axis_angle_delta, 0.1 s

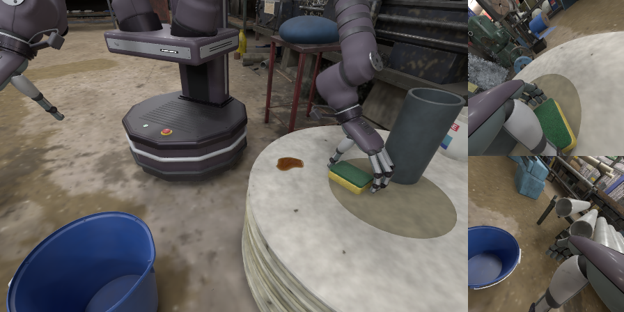R 657 112 502, 0 0 -100, 100 0 0, 114, tips 15 -24 137, 21 109 141, 4 109 141, -13 110 136, -28 111 118. L 271 768 340, 2 5 -100, -44 -90 -5, 110, tips 15 20 139, 21 -105 141, 4 -105 140, -12 -105 136, -28 -108 120. Camera 841 720 747, -72 -39 -58, -47 88 0

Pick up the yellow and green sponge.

right position: 0.0 0.0 0.0; rotation: 0.73 -0.67 -0.13 0.1
left position: 0.0 0.0 -0.1; rotation: 0.78 -0.62 0.08 0.1; gripper: 11.0; thumb: 0.0 0.0 0.0; index: 0.0 0.0 0.0; middle: 0.0 0.0 0.0; ring: 0.0 0.0 0.0; little: 0.0 0.0 0.0
